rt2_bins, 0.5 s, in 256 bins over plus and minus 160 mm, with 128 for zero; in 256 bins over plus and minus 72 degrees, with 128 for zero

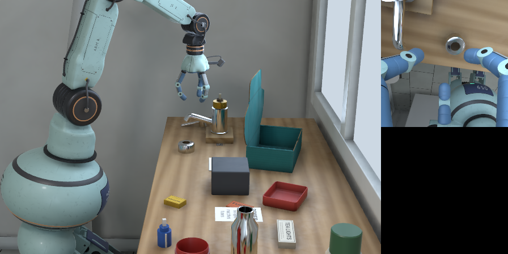R 336 204 188, 0 0 -100, -42 -91 0, 58, tips 0 -38 146, 32 18 146, -32 18 146. Base. Camera 225 -1808 749, 5 95 -32, 100 -5 0

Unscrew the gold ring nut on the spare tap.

0 187 186 135 128 128 108 142 128 128 128 128 128 128 128 128 128 128 128 128
